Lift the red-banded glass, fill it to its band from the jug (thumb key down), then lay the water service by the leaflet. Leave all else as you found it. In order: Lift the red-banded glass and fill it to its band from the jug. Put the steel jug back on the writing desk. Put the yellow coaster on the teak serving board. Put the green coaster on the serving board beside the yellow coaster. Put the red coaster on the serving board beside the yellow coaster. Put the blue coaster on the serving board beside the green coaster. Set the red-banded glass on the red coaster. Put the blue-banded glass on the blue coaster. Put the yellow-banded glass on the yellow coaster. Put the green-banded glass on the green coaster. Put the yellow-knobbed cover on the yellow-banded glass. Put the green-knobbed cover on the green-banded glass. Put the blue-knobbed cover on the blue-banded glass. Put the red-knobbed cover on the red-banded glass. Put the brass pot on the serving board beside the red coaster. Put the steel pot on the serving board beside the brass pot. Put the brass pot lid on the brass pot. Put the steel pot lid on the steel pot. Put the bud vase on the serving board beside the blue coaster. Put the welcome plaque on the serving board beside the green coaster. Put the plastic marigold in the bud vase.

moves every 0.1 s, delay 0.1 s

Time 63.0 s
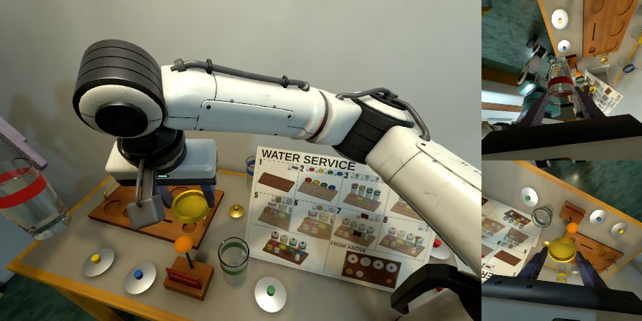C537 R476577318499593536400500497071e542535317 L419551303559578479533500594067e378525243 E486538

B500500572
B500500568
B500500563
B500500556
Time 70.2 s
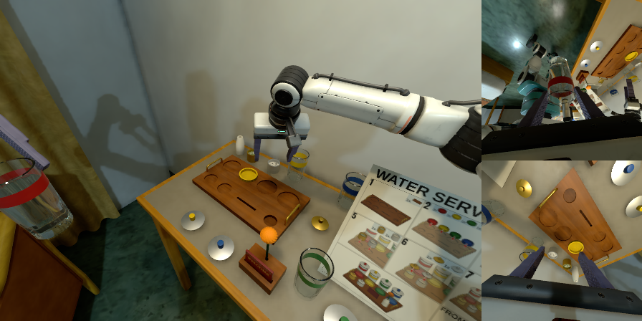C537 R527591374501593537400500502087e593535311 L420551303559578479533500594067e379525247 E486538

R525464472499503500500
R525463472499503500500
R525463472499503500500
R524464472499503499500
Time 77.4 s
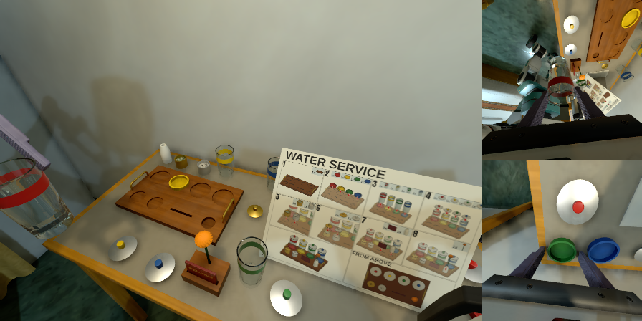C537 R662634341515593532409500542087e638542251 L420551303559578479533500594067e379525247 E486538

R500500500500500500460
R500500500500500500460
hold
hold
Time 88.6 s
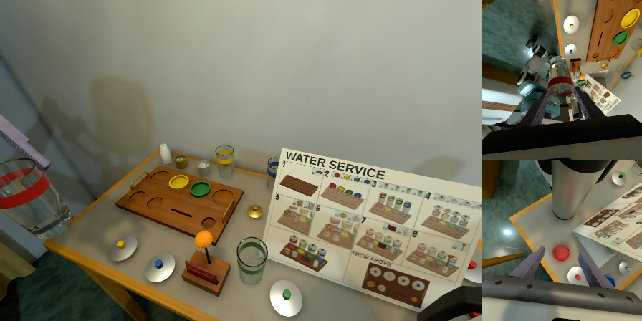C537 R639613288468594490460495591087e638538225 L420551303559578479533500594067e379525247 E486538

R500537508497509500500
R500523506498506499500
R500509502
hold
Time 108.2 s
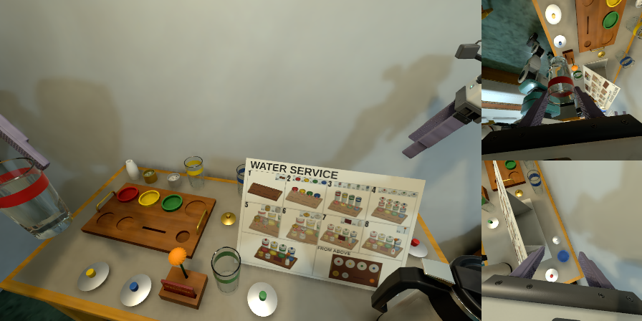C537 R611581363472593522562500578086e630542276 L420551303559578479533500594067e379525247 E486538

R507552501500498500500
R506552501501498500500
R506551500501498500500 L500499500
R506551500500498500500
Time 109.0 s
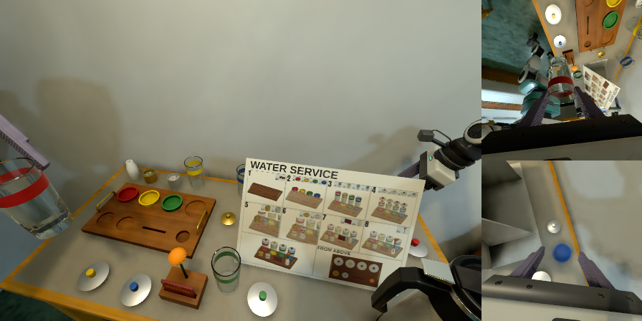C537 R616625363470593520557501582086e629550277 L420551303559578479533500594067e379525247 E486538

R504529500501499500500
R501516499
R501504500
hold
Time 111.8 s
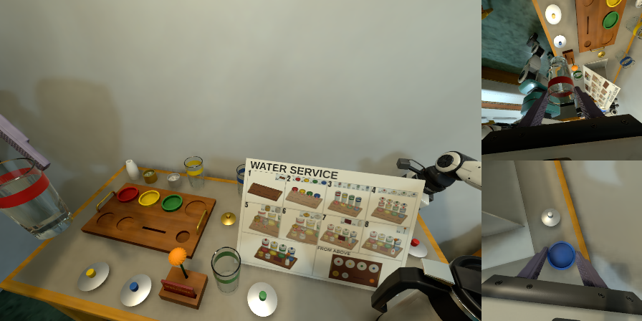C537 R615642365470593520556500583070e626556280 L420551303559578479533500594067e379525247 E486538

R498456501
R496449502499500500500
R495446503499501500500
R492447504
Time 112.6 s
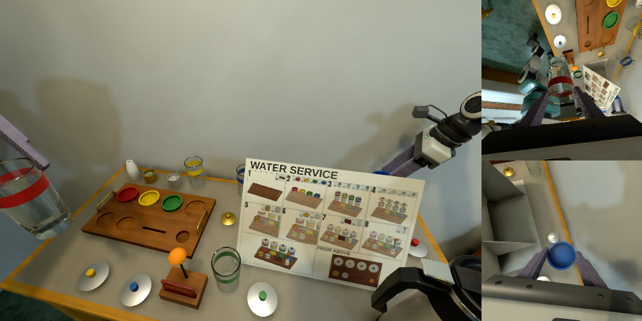C537 R601601369472594521560500580070e628547280 L420551303559578479533500594067e379525247 E486538

R447493508500505501500
R446497508500505500500
R446499508500505500500
R446499508500506501500
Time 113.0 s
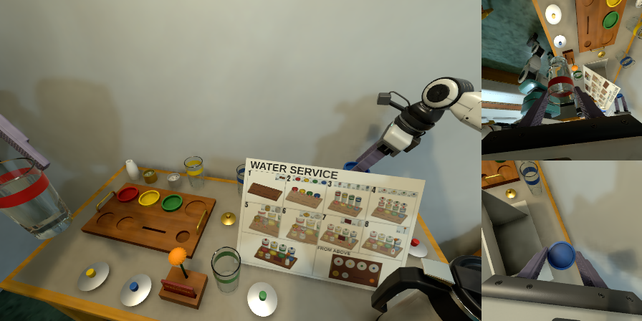C537 R580599372474594523566500575070e623548288 L420551303559578479533500594067e379525247 E486538

R446499508500506501500
R447499508500505501500
R447499508500505500500
R446499507500506500500e472503524
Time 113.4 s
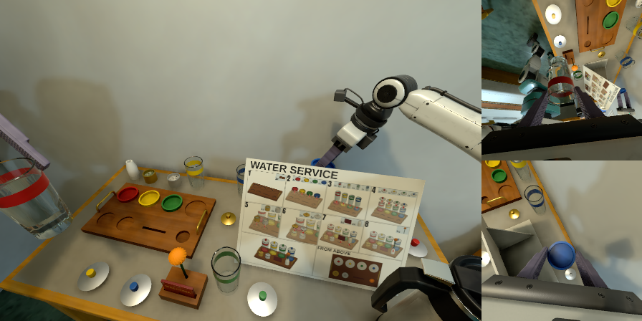C537 R556599375475594525572501569070e612552298 L420551303559578479533500594067e379525247 E486538

R446499507501506500500e470500524
R447499508501505501500
R447499508500505501500
R446498508500506500500
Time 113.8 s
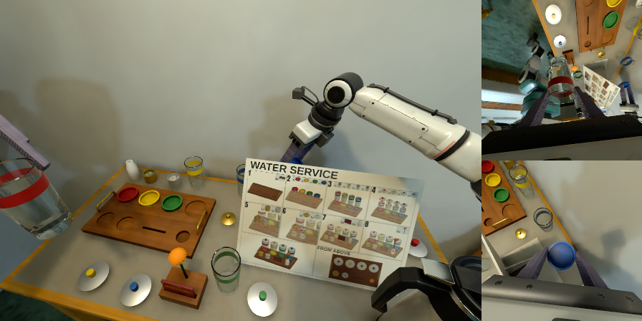C537 R529598378478593527578501562070e596552309 L420551303559578479533500594067e379525247 E486538

R446499508501506500500
R447498508501506500500
R447499507500505501500
R446499507501505501500
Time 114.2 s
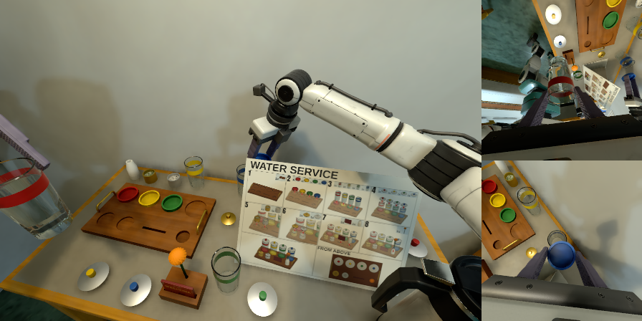C537 R508598381480594529583500555070e575552316 L420551303559578479533500594067e379525247 E486538

R447499508501506500500
R447499508501506500500e444488504
R447504505501505500500
R448510501501504501500
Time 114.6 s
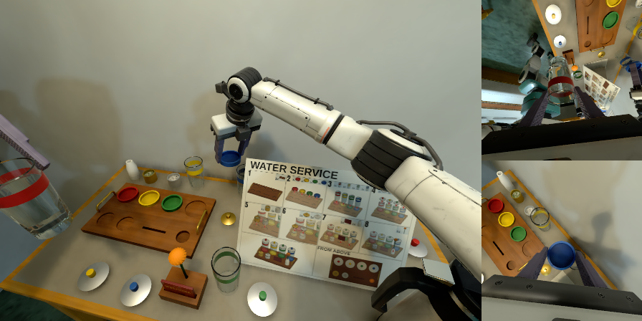C537 R484598384483594531588500548070e550548317 L420551303559578479533500594067e379525247 E486538

R454522494
R462532488
R473541482501498500500
R483545478501496500500
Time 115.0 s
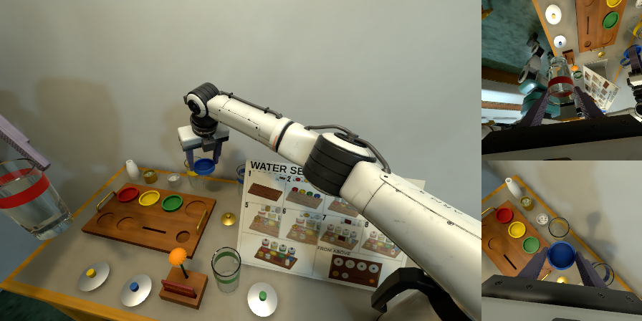C537 R464612379484593532589500546070e535553312 L420551303559578479533500594067e379525247 E486538

R489547476500495501500
R492546476499495501500e506524496
R494538480500496500500
R495527485500497500500
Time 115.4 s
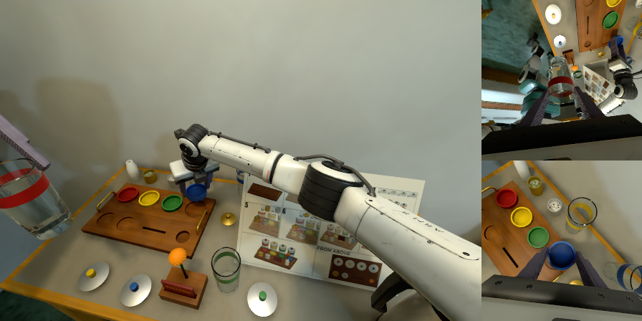C537 R460632369481593531585500552070e538564310 L420551303559578479533500594067e379525247 E486538

R498514491
hold
hold
hold
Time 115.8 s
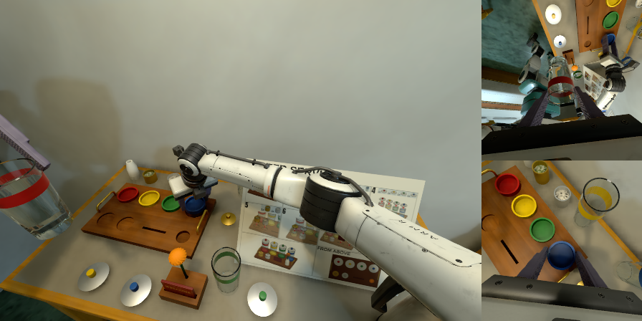C537 R460635366481593530585500553070e538566310 L420551303559578479533500594067e379525247 E486538

R500503500
R500507500
R500508500
R500507500
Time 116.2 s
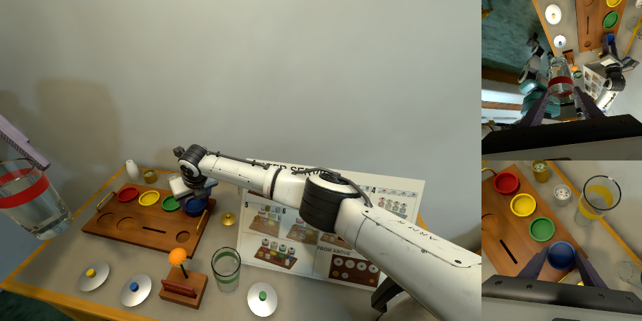C537 R460637367481593530585500553070e537567309 L420551303559578479533500594067e379525247 E486538

R500507500
R500507500
R500504500
hold
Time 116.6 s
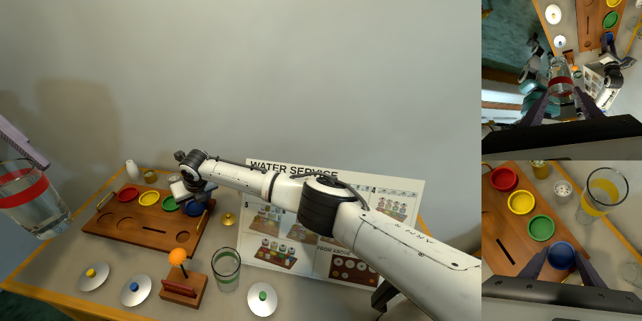C537 R459640367481593530585500553070e537568308 L420551303559578479533500594067e379525247 E486538

hold
hold
R501501500500500500517
hold
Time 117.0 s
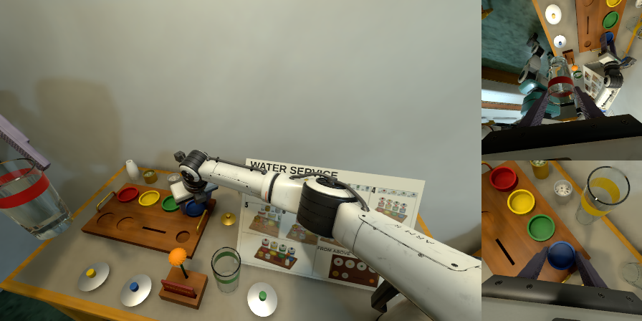C537 R459640367480593530585501553070e537568308 L420551303559578479533500594067e379525247 E486538

hold
hold
hold
hold
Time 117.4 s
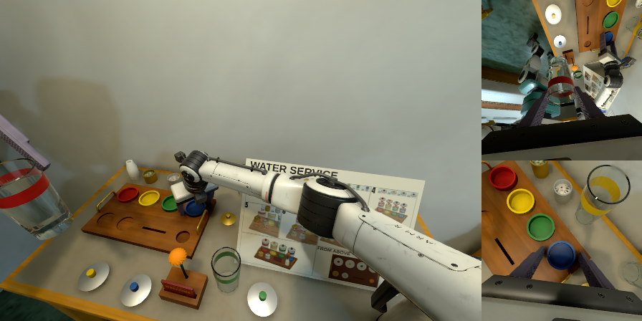C537 R460641367481593530585500553087e537568308 L420551303559578479533500594067e379525247 E486538

R500497500 L500499501500499500500
R501484498 L498504507500496500500
R504470497 L497509514500492500500
R511461500500498499500 L496514520500488500500
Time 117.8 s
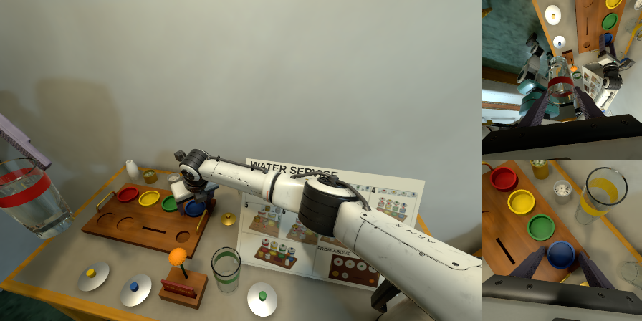C537 R460634366480593530585500553087e540566310 L419553306560578483527500596067e379526247 E486538

R520457505499495498497e521478513 L494517524500485500500
R525456510498493499500 L494517526500484500500
R529457512498492499500 L494517526500484500500
R533459514498492498500 L494517526500485500500
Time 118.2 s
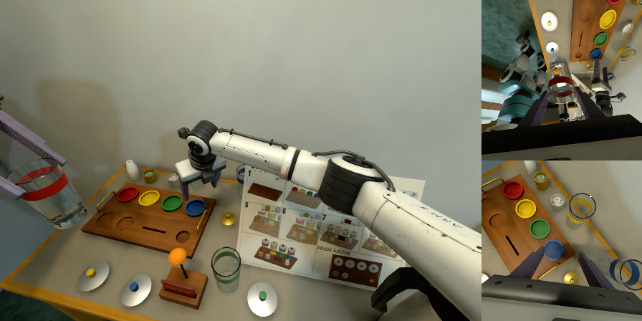C537 R471615370479594527579500561084e550557315 L416561317563578497504500600067e378529247 E486538

R536464515498491498500 L494517525500485500500
R541475517497489498500 L494517525500484500500
R546486520497488497500 L493517526500484500500
R548500521498488497500 L493517526500485500500
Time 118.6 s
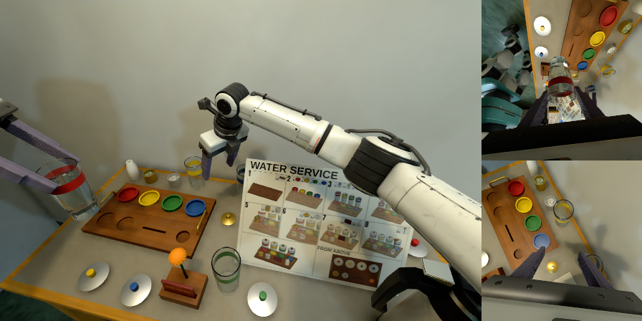C537 R486604377479595521570500572084e561551317 L414568327562578510483501599067e378533248 E486538

R546512520498488498500 L493517526500485500500
R537516516498491498500 L493517525500484500500e500503501
R526513511499494498500 L493517525500484501500e500502500
R514507505500496499500 L492516524500485501500e502504503
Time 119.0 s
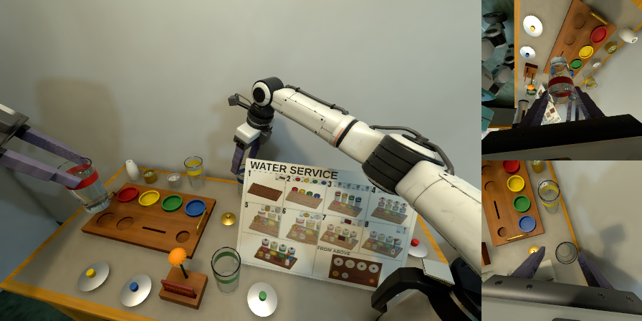C537 R504608385479597515558500582084e566552317 L410577339558578524460501592067e378535248 E486538

Re503500500 L493516525500485500500e503505504
L492517525500484500500e502506504
L492516525501485500500e502505503
L492518524501485500500e504507505
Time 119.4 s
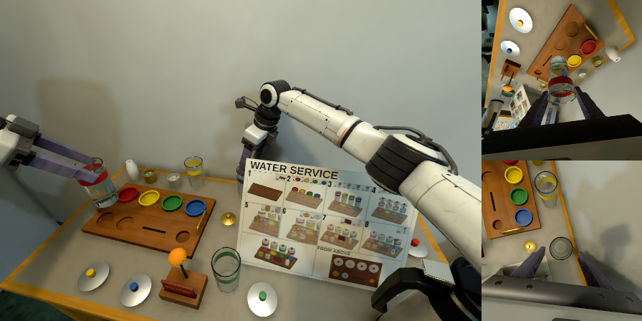C537 R506609386479597514555500583084e567552317 L407585350550578537440501580067e379538251 E486538

L492517525500484500500e504505507
L491517525500484500500e505504508
L492515525500485500500
L491517523500485500500
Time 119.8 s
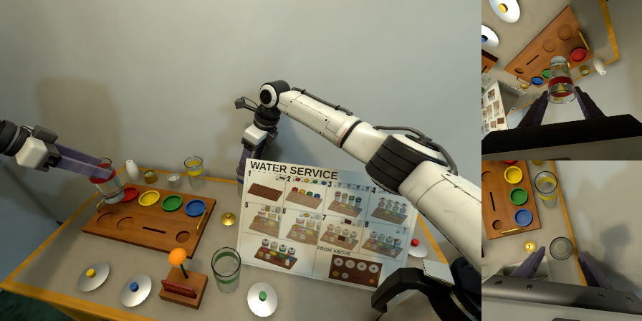C537 R506609386479597515556500583084e567552317 L403593362540578548423501563067e382540255 E486538

L491517524500484501500
L491518524500484501500
L492517524500485500500
L491516523500485500500
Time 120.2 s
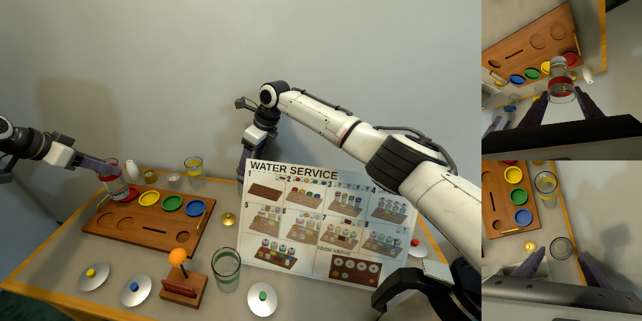C537 R506609386479597515556500583084e567552317 L399602372527578556410501543067e387543261 E486538

L491515522501485500500
L493513517501488500500
L495509512500492501500
L497503506500496501500
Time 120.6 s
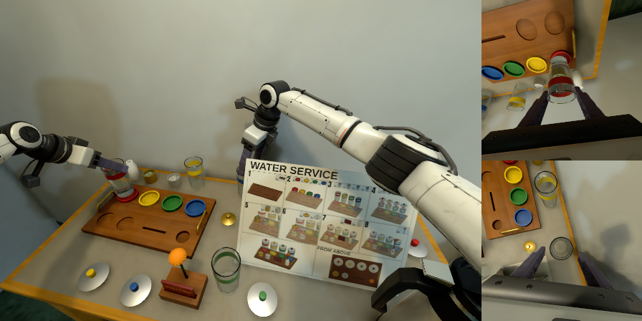C537 R506609386479597515556500583084e567552317 L395609382515578560403500523067e393545267 E486538

hold
hold
hold
hold
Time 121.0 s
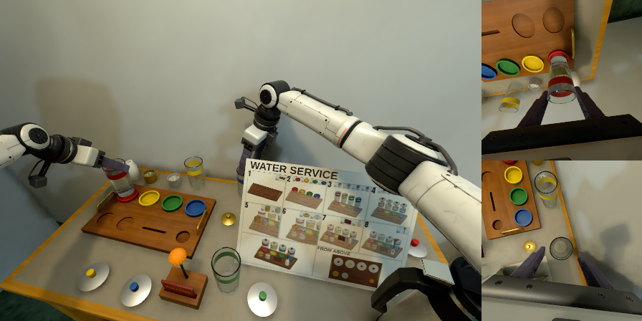C537 R506609386479597515556500583084e567552317 L395609382514578561403500522067e394545267 E486538

L500498501
L499499501
hold
hold
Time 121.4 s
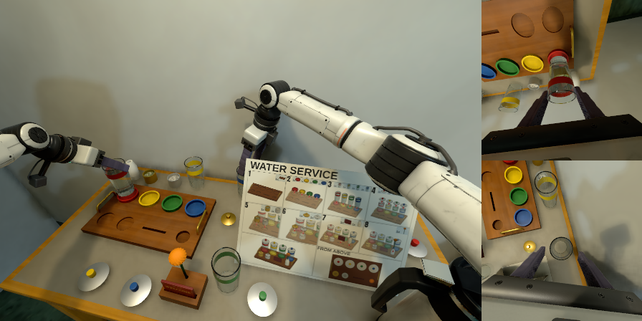C537 R506609386479597515556500583084e567552317 L395609382514578561403500522067e394545268 E486538

hold
L500502499
L500507500
L500509500
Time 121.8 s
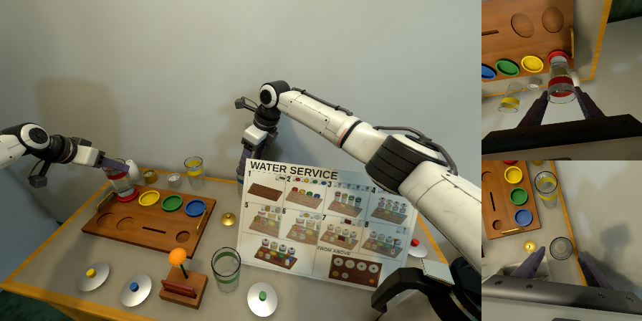C537 R506609386479597515556500583084e567552317 L395611382514578561403500523067e395547268 E486538

L500508500
L500508499
L500508499
L500504500
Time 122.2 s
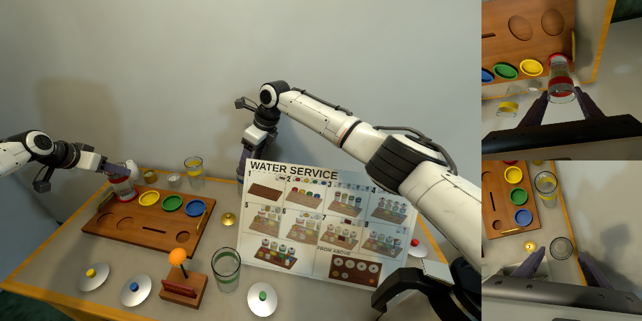C537 R506609386479597515556500583084e567552317 L394615382514578561403500523067e395549268 E486538

L500500500500499500500
hold
hold
R498508501
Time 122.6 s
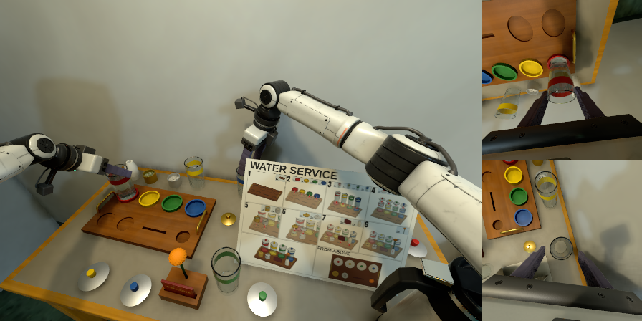C537 R506609386479597515556500583084e567552317 L394616383514578561402500522067e395549268 E486538

R496517502
R495522503
R494523503
R495521503
